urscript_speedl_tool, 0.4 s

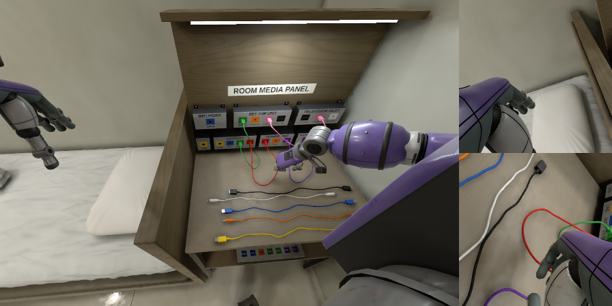R 255 517 402, 44 86 25, -89 39 21, 12, tips 17 28 107, 17 66 108, 7 44 74, -10 40 66. L -321 190 217, 0 100 0, 45 0 -89, 96, tips 15 12 123, 21 -106 124, 4 -106 125, -13 -107 122. Base. Head -27 46. Camera 1377, 0 72 70, 100 0 0

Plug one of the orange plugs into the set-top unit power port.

speedl(in_tool([0.099, 0.042, -0.019, -0.25, 0.52, 0.44]), a=5) # right
rq_move(222) # right
set_thumb([0.000, 0.000, 0.000]) # right
set_index([0.000, 0.000, 0.000]) # right
set_middle([0.000, 0.000, 0.000]) # right
set_ring([0.000, 0.000, 0.000]) # right
speedl(in_tool([0.000, 0.000, 0.000, 0.00, 0.00, 0.00]), a=5) # left
rq_move(0) # left
set_thumb([0.000, 0.000, 0.000]) # left
set_index([0.000, 0.000, 0.000]) # left
set_middle([0.000, 0.000, 0.000]) # left
set_ring([0.000, 0.000, 0.000]) # left
set_base([0.000, 0.000, 0.000])
set_head([0.00, 0.00])
